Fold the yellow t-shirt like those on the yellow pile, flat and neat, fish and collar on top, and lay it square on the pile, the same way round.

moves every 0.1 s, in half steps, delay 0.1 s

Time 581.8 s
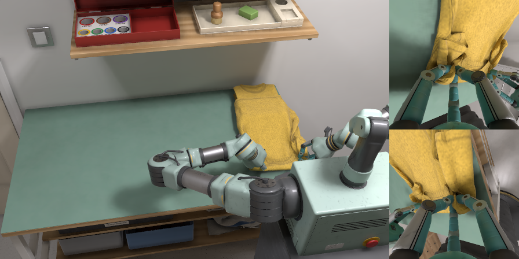C545 R606796510451583528553554434002t500493647i509507648m491504648e695713503 L564796503541582541541444572001t500507648i509494648m493495649e474750455

R503500483 L503502481
R501500486496500499500 L503500485496502501500
hold
R501498494
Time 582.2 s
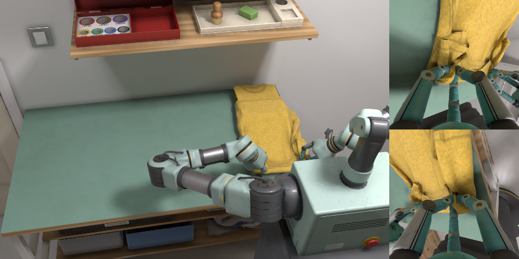C545 R606796507452583526554552434002t500493647i509507648m491504648e695713503 L564796501542582539542445572001t500507648i509494648m493495649e474750455

hold
hold
R503498495500498500500i467479471 L499498496500502500500i468520472
R503498493502498502500t500517488i476484480m524487481 L499498496502502500500t500481487i476515481m525516479
Rt500496496i497497493m503500493 Lt500503496i497503494m502502493
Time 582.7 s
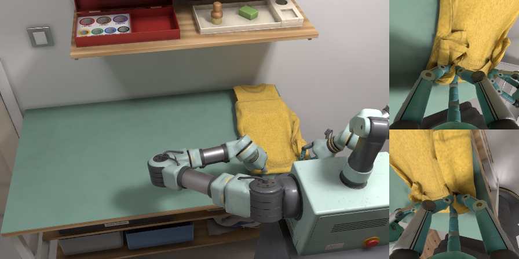C545 R606796507452584526554552433002t500493647i509507648m491504648e695713503 L564796500542583538543445572001t500507648i509494648m493495649e474750455

Rt500480499i515507498m485510498 Lt500519499i514493499m483492498
Rt500478501i518510500m482513500 Lt500519499i518490500m480488499
Rt500480502i520511501m480514502 Lt500521501i518489502m478486501
Rt500492501i510505501m490507501 Lt500510500i510494500m490493500
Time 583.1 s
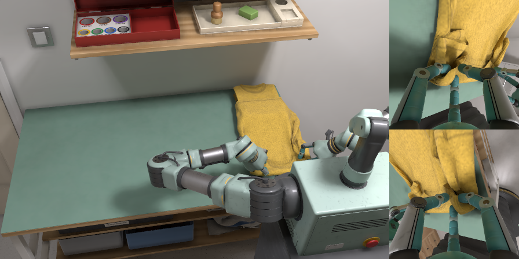C545 R606796506451583526554553434028t500476646i518511646m481510645e695714503 L564796500542582538543445571026t500522646i518490646m482490646e474750454

Rt500499500i503502500m498502500 Lt500504500i506496500m497498500
Lm501501500
Rm502499501 L502496498t500499500
R502494498i500500501 L502494498
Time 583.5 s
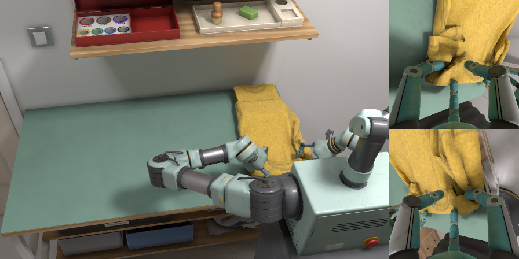C545 R606796506451583526554553434047t500469647i527516646m473516646e695714503 L564796500542582538543445571046t500531646i527485646m473484646e474750454

R501490496m501499500 L501490496i503498501
R501486494 L499486494i502498501
R501484494 L499482494i501498501
R501480494 L499480494i500499501e497482505
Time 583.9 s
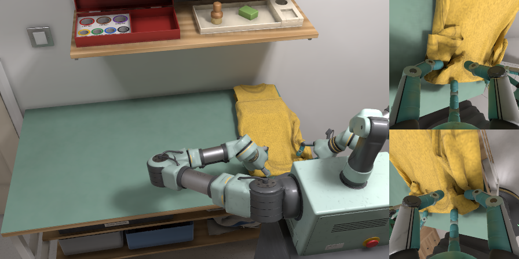C545 R607795506451583526554553434045t500469647i527516647m474515647e696713502 L564795500542582538543445571047t500530646i529484646m473485646e474750455

R503476495i499500500 L499476496i499501500
R503472495 L499472496i498502500
R506468497 L497468496
R506464497 L497464496
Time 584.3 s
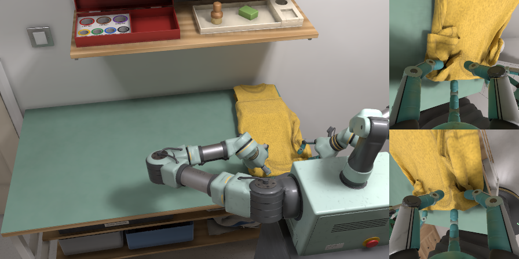C545 R607791505451583526554553434045t500469647i526516647m474515646e696709502 L564791499542582539543445571046t500530646i528484647m473485646e473747455

R506460499 L495460497
R504456501 L496454501
R505450503502500500500 L494450503502500500500
R506444509504502501500 L491444508504498499500
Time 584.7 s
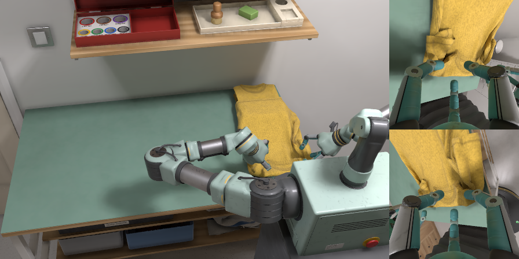C545 R608784506451583526554553434045t500469647i526516647m474515646e697703500 L563784499542582538543445571046t500530646i527485647m473485646e472743456

R508438513507504503500 L490438510506496499500
R507434519509506503500 L487432517508496501500
R508432523509504504500 L487432521510494500500
R509434527511504504500 L484434525512494500500
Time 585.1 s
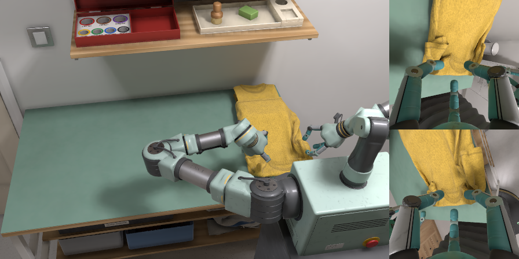C545 R609774509451581531551556435045t500469647i526516647m474515646e700694496 L561774502541581542541442570046t500530646i527485647m473485646e471737456

R510438531511506504500 L485438527512494498500
R508444533511508504500 L483442529512494498500
R507448537511508506500 L483448531512494498500
R507452541513508506500 L480452538514494498500
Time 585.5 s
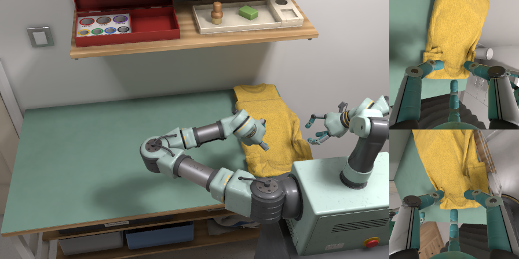C545 R610764514450578538548561437045t500469647i526516647m474515646e703687490 L558764507541577549538437567046t500530646i527485647m473485646e470732456

R508456547513508506500 L480456544516494499500
R508458554515508505500 L478460549518494499500
R504462558516510507500 L479462553518492497500e497490496
R505464560516510507500 L477466555518492497500
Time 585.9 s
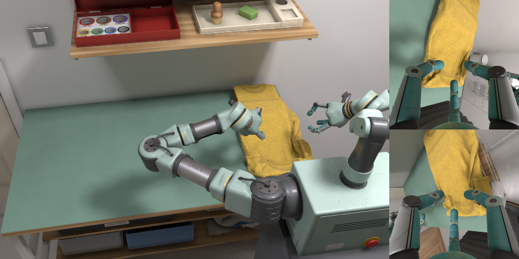C545 R612756523449573546543568440045t500469647i526516647m474515646e705685487 L555756515539572558535430563046t500530646i527485647m473485646e469730455

R505468560514510508500 L478468557518492497500
R504472558514510508500 L479472555518494497500
R504476556514510508500 L481474554518494497500
R503478552514510508500 L483478550516494497500
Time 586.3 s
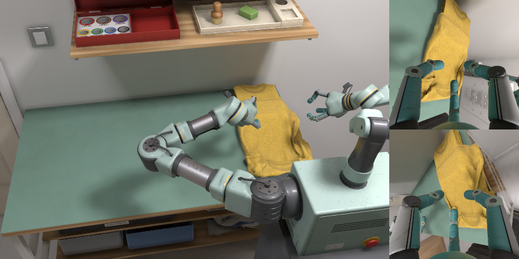C545 R612751534449566555536574443045t500469647i526516647m474515646e706686487 L551751525538565566531424557046t500530646i527485647m473485646e468729454

R503480550513508506500 L484482546514494498500
R503484542511506506500 L485484541512496498500
R502486536509506504500 L488486533509496496500
R502490522 L492490522508498499500
